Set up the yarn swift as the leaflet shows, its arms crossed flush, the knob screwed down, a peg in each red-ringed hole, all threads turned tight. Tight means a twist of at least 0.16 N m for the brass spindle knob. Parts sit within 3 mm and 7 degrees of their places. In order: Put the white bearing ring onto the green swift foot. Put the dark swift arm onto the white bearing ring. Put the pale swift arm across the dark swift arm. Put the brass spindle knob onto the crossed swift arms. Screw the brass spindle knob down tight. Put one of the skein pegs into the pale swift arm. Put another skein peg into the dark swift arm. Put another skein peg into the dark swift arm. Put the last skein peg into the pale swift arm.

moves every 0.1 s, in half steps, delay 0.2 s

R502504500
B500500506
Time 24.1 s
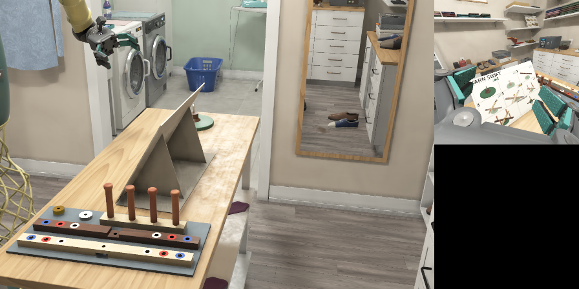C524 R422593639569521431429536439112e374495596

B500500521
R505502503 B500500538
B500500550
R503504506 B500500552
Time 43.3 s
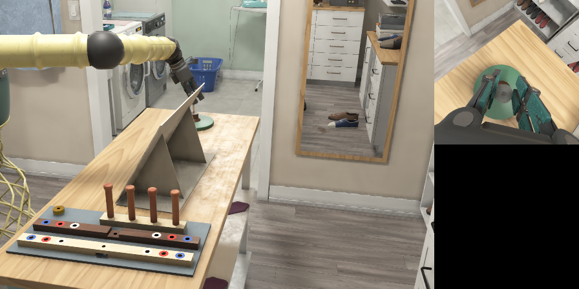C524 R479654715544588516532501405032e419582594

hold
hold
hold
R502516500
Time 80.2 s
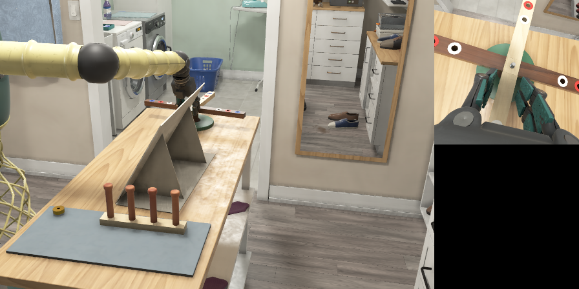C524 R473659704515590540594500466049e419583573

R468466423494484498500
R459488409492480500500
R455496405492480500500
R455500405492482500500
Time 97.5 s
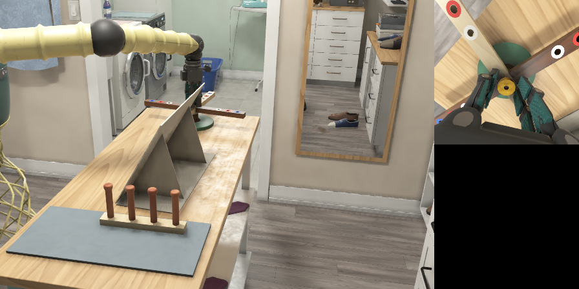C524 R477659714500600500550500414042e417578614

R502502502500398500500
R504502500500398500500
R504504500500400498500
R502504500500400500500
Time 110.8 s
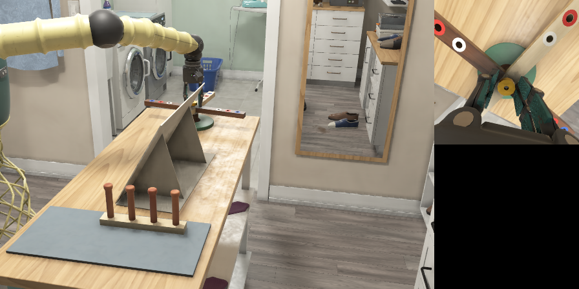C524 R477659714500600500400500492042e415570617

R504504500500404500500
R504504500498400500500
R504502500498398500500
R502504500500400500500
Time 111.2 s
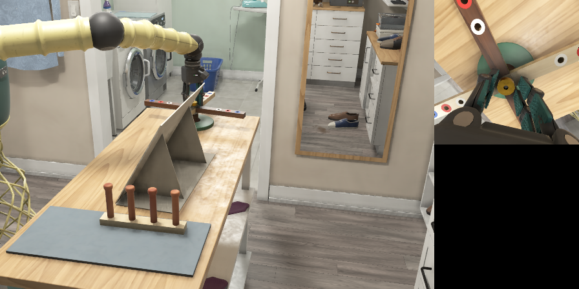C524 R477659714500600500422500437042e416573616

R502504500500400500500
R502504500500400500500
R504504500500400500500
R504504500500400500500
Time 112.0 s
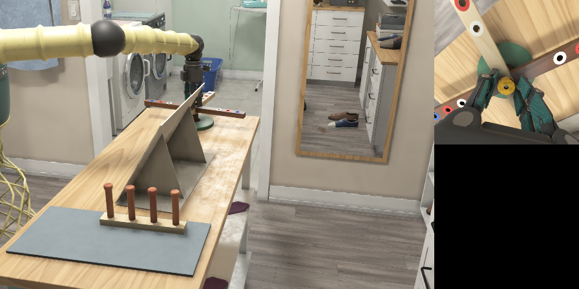C524 R477659714500600500560500420042e417578614

R502504500500400500500
R504504500500400500500
R502504500500398500500
R502504502500398500500
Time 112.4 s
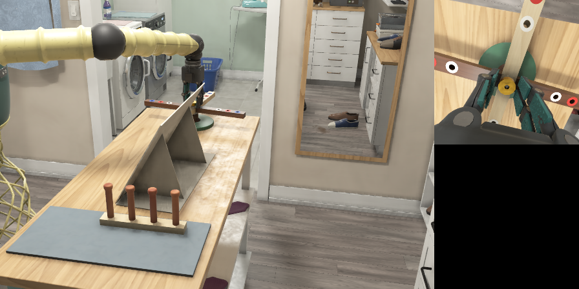C524 R477659714500600500597500475042e417580613

R502504502500400498500
R502504500500400498500
R502502500498400500500
R504502500498400500500
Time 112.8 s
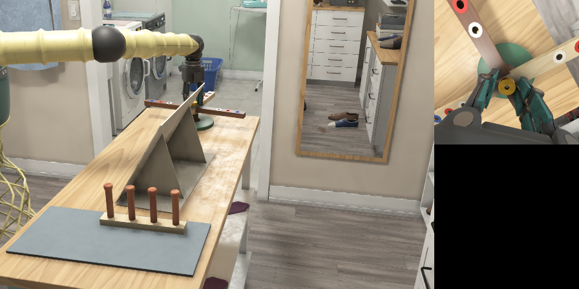C524 R477659714500600500582500557042e417582613

R504504502500400500500
R504504500500400500500
R502504500500400500500
R502504500500398500500
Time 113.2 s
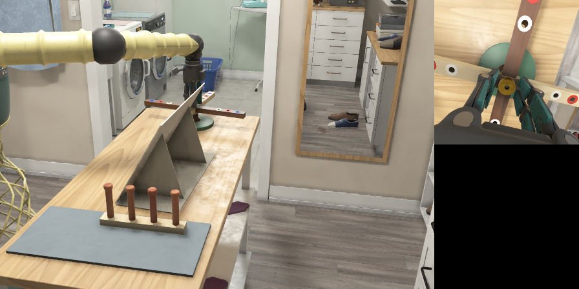C524 R477659714500600500520500598042e417583613

R502504500500400500500
R502504500500430500500
R502504500500472500500
hold
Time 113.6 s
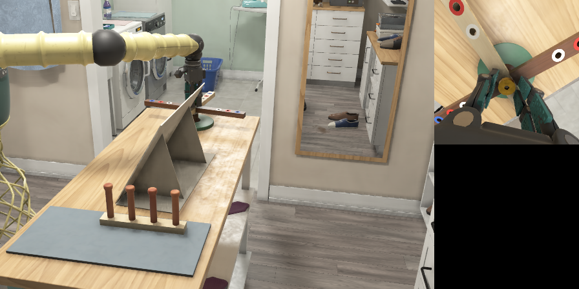C524 R477659714500600500448500586042e417584612

hold
R504504500498500500460
R504504500498500500460
R502504502500500500460
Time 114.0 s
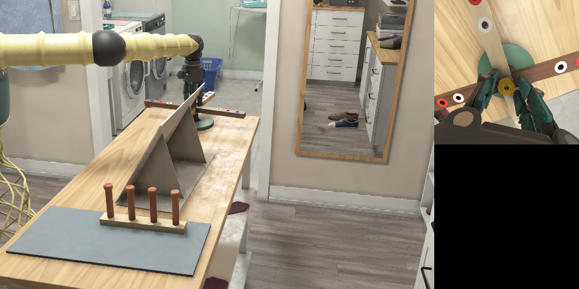C524 R477659714500600500443500582042e417584612

R502504500500500500471
hold
hold
R502504500500514500500
R502504500500552500500
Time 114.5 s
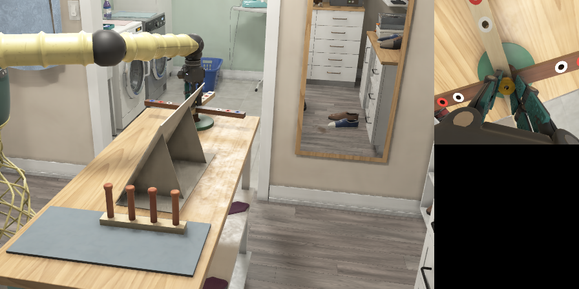C524 R477659714500600500443500582027e417584613

R502504500500584500500
R502504500500598500500
R502504498502600500500
R502504498502600500500
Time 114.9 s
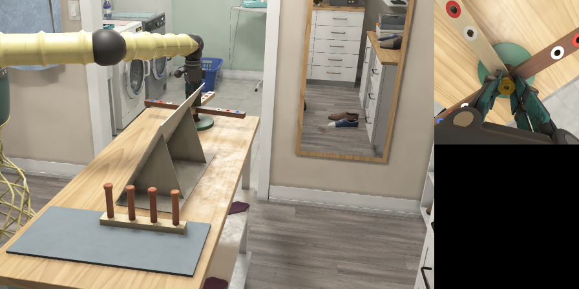C524 R477659714500600500485500599027e417583613

R502504498500600502500
R502504500500602502500
R502504500500602500500
R502504498500600500500
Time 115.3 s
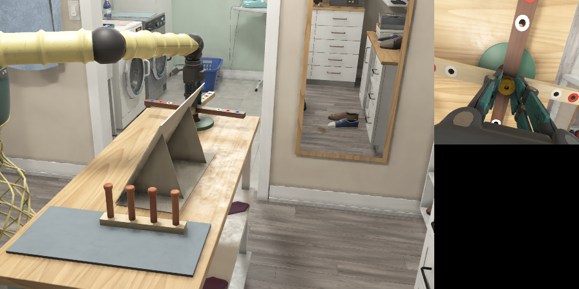C524 R477659714500600500557500582027e417582613

R502506498502600500500
R502506498502600500500
R502506498500600502500
R502506498500602502500
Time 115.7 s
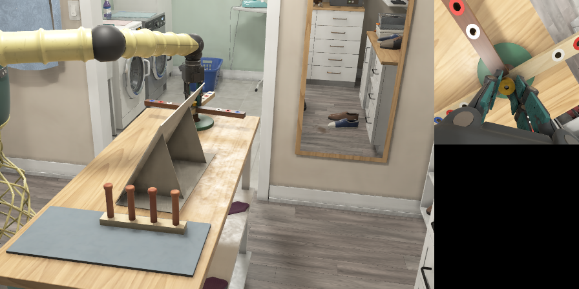C524 R477659714500600500596500528027e417581613

R502506498500602500500
R502506498500600502500
R502506500500600502500
R502506500500602502500
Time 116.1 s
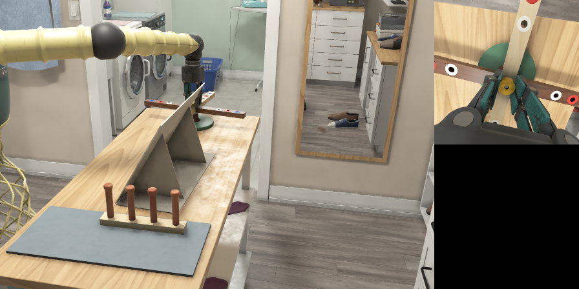C524 R477659714500600500589500454027e417579614

R502506500500600502500
R502506498500600500500
R502506498500600500500
R502506498500602502500
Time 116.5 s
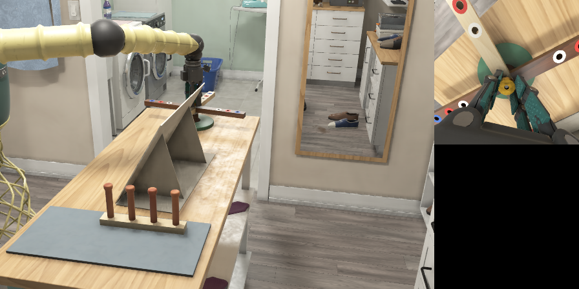C524 R477659714500600500532500405027e416577615

R502506500502602502500
R502506500502600500500
R502506500500600500500
R502506500500600502500
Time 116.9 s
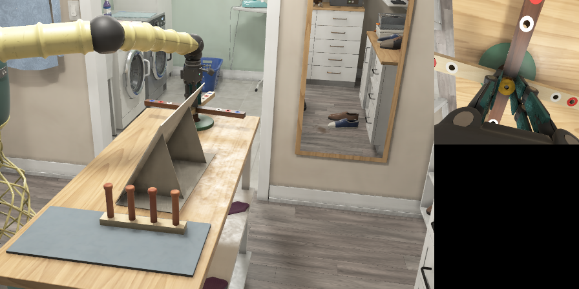C524 R477659714500600500448500414027e416574616

R502506500500600500500
R502506500500596500500
R502506500500562502500
R502506500500522500500
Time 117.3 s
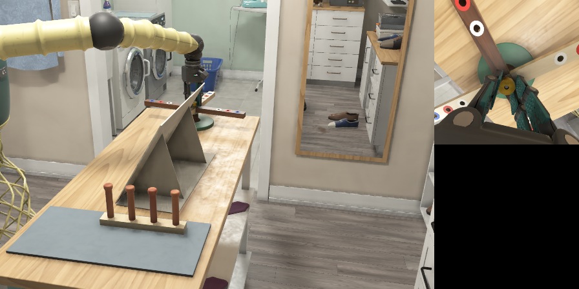C524 R477659714500600500406500465027e416572617

R502506500500504500500
hold
R502506500500500500515
hold
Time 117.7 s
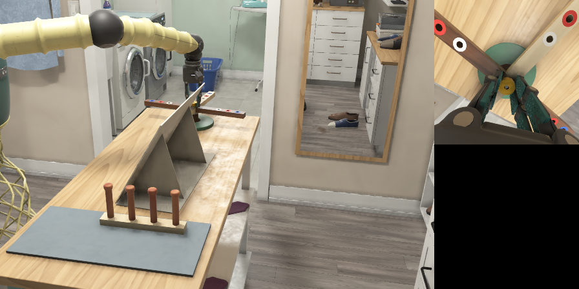C524 R477659714500600500400500492027e415570617

hold
hold
R502502500500494500500
R502502500500460500500
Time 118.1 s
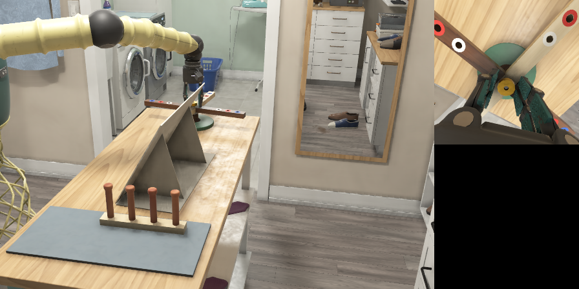C524 R477659714500600500400500493042e415571617

R504502502500422500500
R504504502500404500500
R502504500500400500500
R502504500500400500500
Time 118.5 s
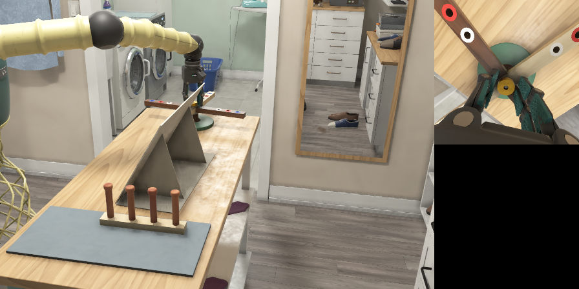C524 R477659714500600500407500463042e416572616

R502504500500398500500
R504504500500398500500
R504504500498400500500
R502504500498400500500
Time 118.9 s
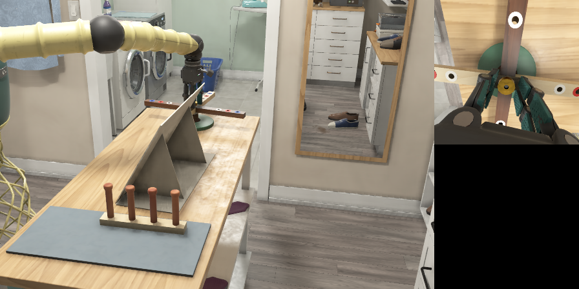C524 R477659714500600501468500405042e416576615

R502502500500400500500
R502504500500400500500
R502504500500400500500
R502504502500400500500
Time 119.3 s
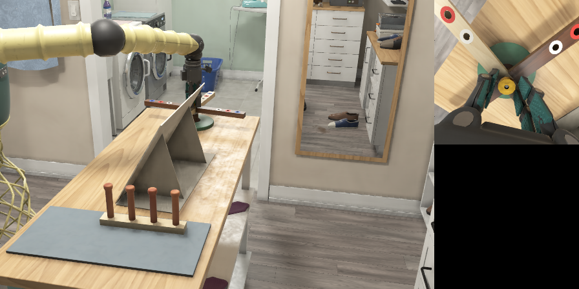C524 R477659714500600500542500409042e417578614

R504504500500400500500
R504504500500400500500
R502504500500400500500
R502504502500400500500
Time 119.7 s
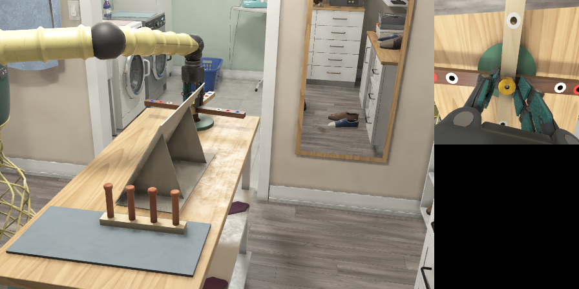C524 R477659714500600500593500464042e417580614

R502504502500400500500
R502504500500400500500
R502504500500398500500
R502504500500398500500
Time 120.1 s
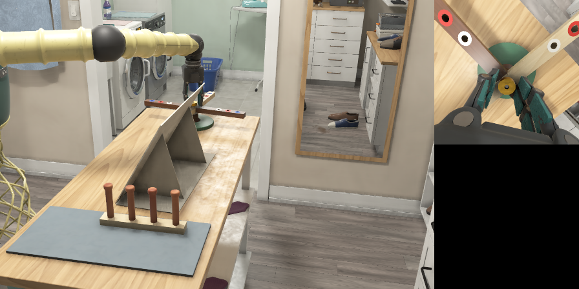C524 R477659714500600500592500539042e417582613

R504504500500400500500
R504504500500400500500
R502504500500400498500
R502504502500400498500
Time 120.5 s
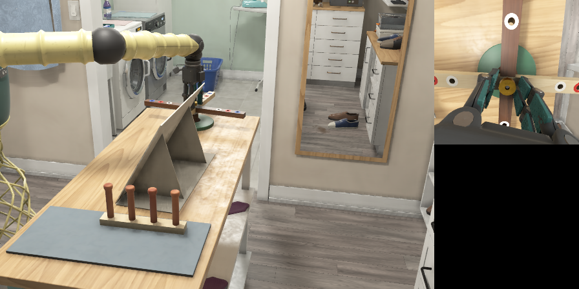C524 R477659714500600500539500592042e417583613

R502502502500400500500
R502504500498400500500
R504504500498426500500
R504504500500468500500
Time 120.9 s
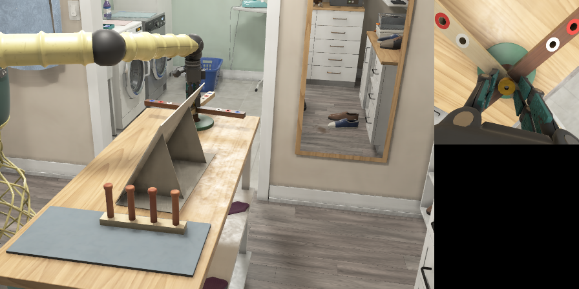C524 R477659714500600500465500594042e417584612

R502504500500492500500
hold
R502504500500500500460
R504504500500502500460
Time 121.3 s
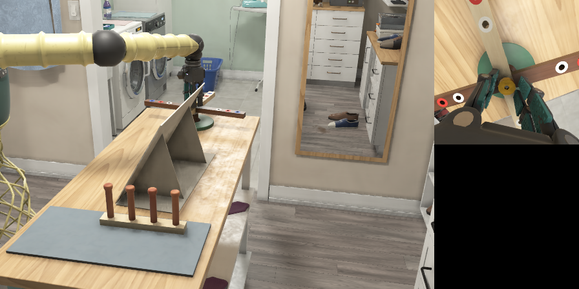C524 R477659714500600500443500582042e417584612

R504504500500502500460
hold
hold
R502504500500526500500
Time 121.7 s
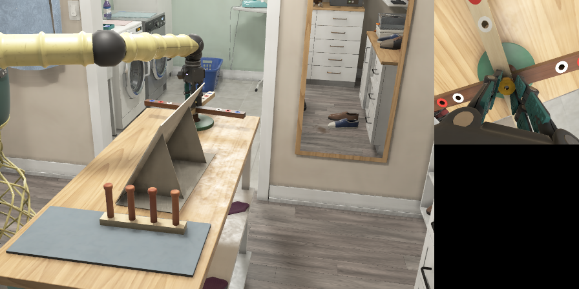C524 R477659714500600500443500582027e417584612

R502504500500568500500
R502504500500594502500
R502504500500602502500
R502504500500602502500
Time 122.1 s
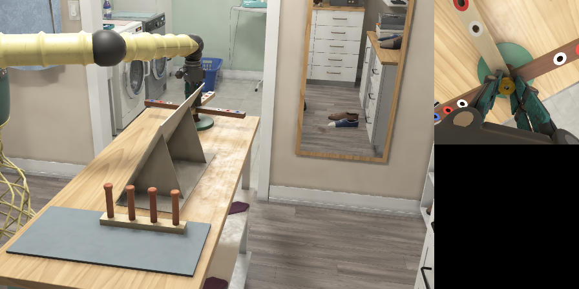C524 R477659714500600500465500594027e417584612

R502504500500602502500
R502504500500602500500
R502504498500602500500
R502504498500602502500
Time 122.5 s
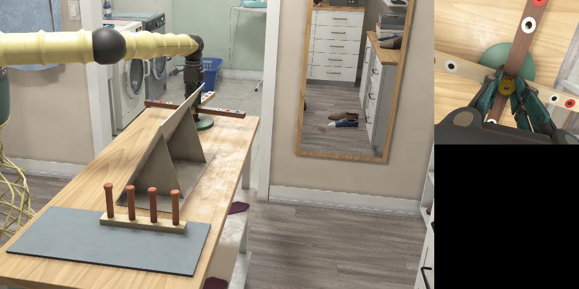C524 R477659714500600500549500587027e417582613

R502504498500602502500
R502504498500602500500
R502504498500602500500
R502504498500602502500
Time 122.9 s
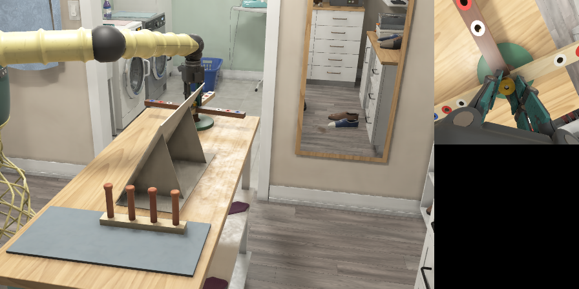C524 R477659714500600500596500528027e417581614

R502504498500602502500
R502504498500602500500
R502504498500602500500
R502504498500602502500
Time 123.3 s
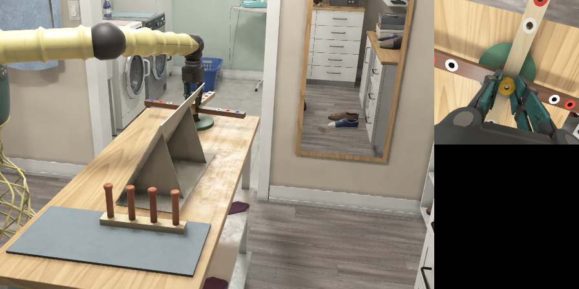C524 R477659714500600500588500452027e417579614

R502504498500602502500
R502504498502602500500
R502504498502602500500
R502504498502602502500
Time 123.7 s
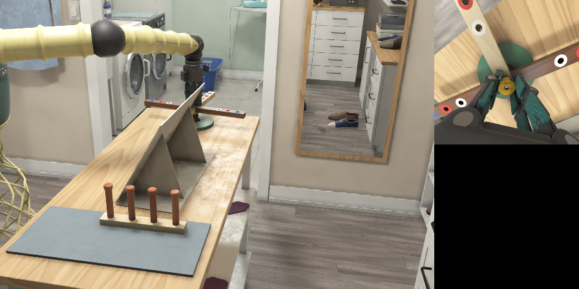C524 R477659714500600500538500408027e416577615

R502504500500586502500
R502504500500562502500
R502504500500548500500
R502504498500546500500
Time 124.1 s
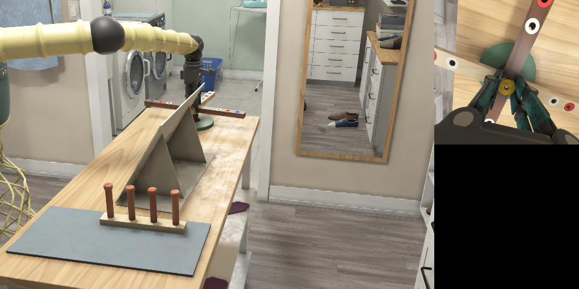C524 R477659714500600500463500407027e416575615

R502502498500536500500
R502502500
hold
hold
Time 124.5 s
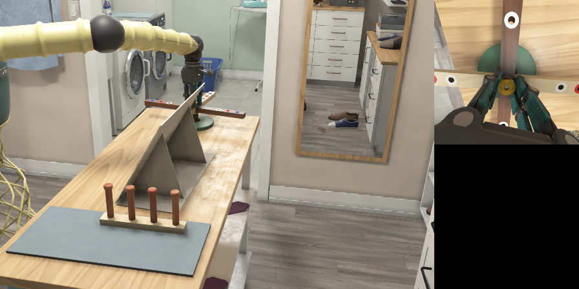C524 R477660714501600500443500418028e416574615

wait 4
R502500502500508500515
hold
hold
hold
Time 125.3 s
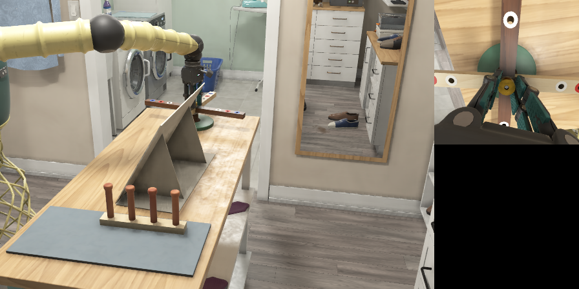C524 R477659714500600500441500419036e416574616

R504506500
hold
hold
hold
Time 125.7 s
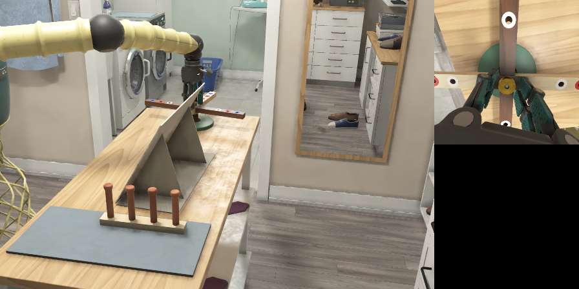C524 R477659714501600500439500421044e416574616

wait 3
R502506500
hold
hold
R504500500500500502493
R504478500
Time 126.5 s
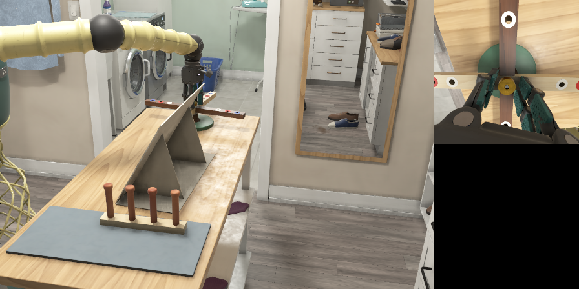C524 R477659714501600500439500421044e416574616

R500454494500500500500
R489446466500498498500
R480452431498498496500
R475466409496498496500
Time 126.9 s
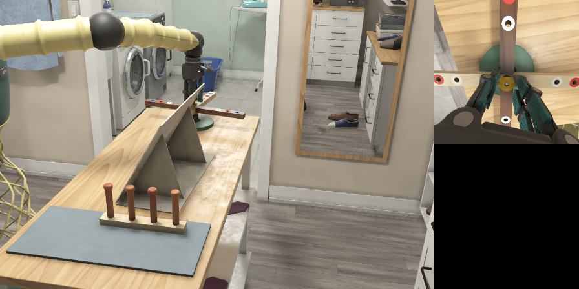C524 R477654714500600500439500421037e416571615

R473478401496498496500
R471490399496496496500
R469496397496498496500
R467502395496498498500
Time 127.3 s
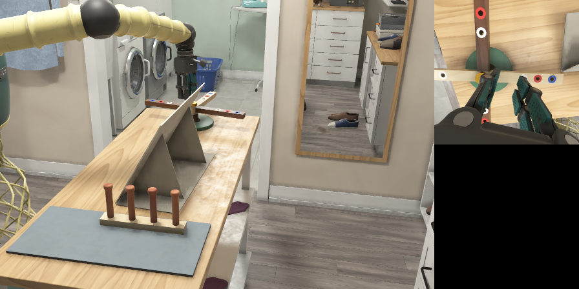C524 R471645696505600498440501420037e417558594

R469504395496498498500e483470393
R471510395496498498500
R471512395496498496500
R469512395494496494500
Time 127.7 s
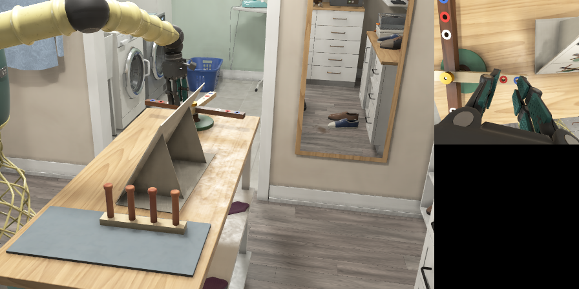C524 R462645671509599496442502418037e413550566

R469512397492496494500
R471514397494496494500
R471516397494496494500e463482409
R471518395494496494500e461488409
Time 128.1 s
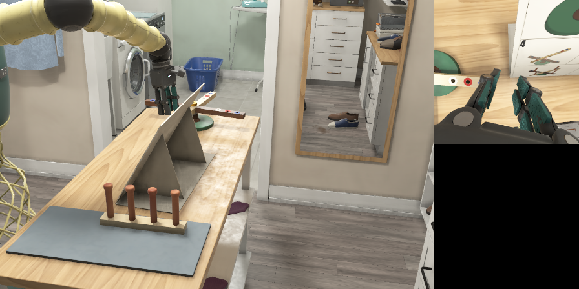C524 R455646648515599492445502417037e407545547

R471518397494498494500
R471516399494498494500
R469518401494496496500
R471516401494496496500
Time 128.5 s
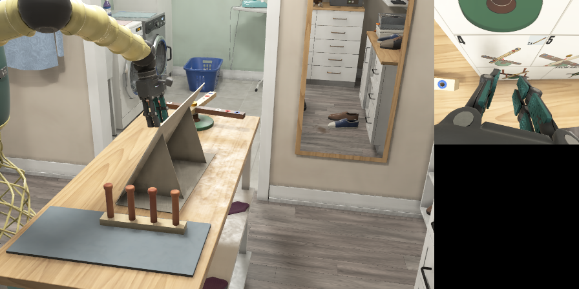C524 R448649625521597490447502415037e398543528

R471516399494498494500e441502410
R471518399494498494500
R471518399494498494500
R471516399494496494500
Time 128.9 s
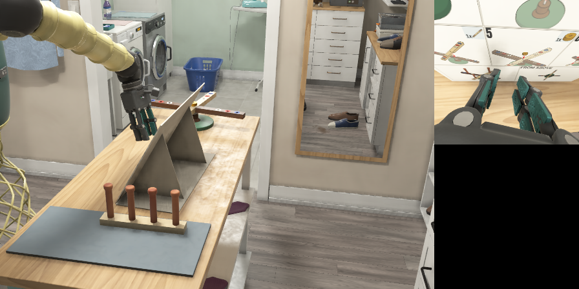C524 R441652605525596487449502414037e389543514

R471516401494496492500
R469514401494496492500
R469514401492496492500e407528413
R469514401494498494500e399534415
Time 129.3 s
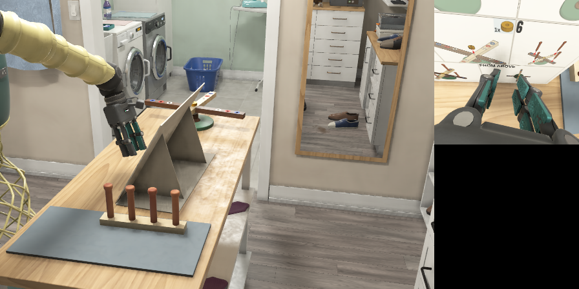C524 R434655583531594485452502412037e374546495

R469516401496500498500e391538416
R467514399496500498500
R465514401496498496500
R467510405496498496500
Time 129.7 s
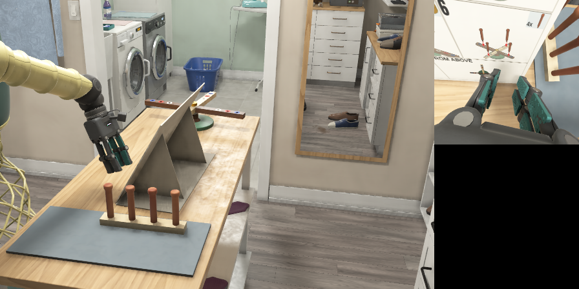C524 R425658558536592483454502411037e347555474

R469510411494498494500
R478514425494498494500
R490516442494498494500
R501518462494498494500
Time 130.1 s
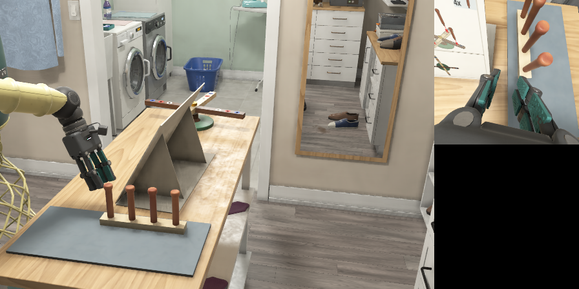C524 R418660539540590482455502410037e327565464

R507518478494498494500
R508514488496498496500
R506508496
R504504500498500498500
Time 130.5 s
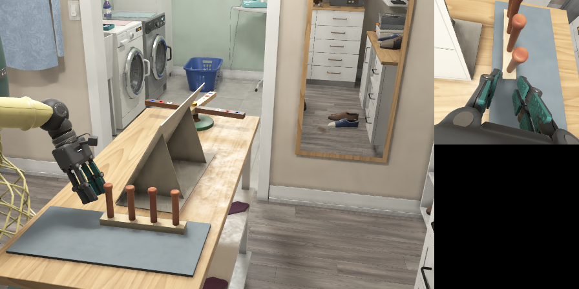C524 R417663529545587480458500409037e315574460

R504504500
hold
hold
hold
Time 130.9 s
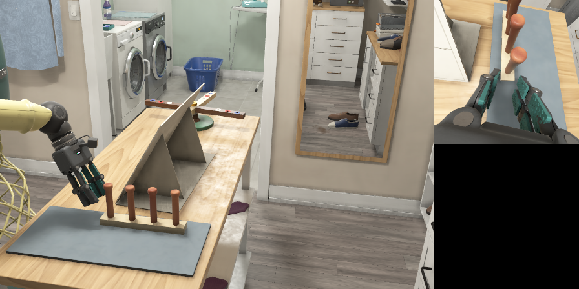C524 R417664528546586479458500409037e315574460

hold
hold
R504500506
hold
